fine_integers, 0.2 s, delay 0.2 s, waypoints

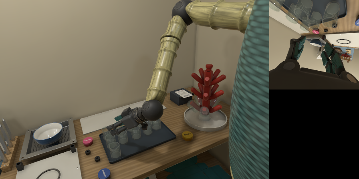R 671 68 175, 79 29 -54, -37 93 -4, 62. Camera 72 430 673, 70 -58 -42, -67 -74 -9
67148,6806,17537,-4301,21052,1805,6204

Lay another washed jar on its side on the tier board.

67064,9617,13703,-4827,18961,3315,6205
